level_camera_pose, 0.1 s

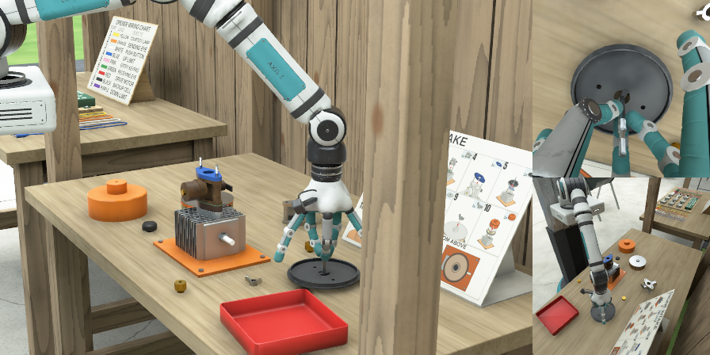R 115 597 1546, 0 100 0, -1 0 100, 7, tips 0 -11 147, 91 -30 145, 7 10 147, -7 9 148, -89 -29 145. Base. Camera 1395, 0 28 96, 100 0 0
R529649636500600500499500600007t500500500i500500500m500500500r500500500l500500500 B500500500

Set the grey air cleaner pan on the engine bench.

R529648636500600500499500600014t500495499i501500499m503504499r497504499l498500499
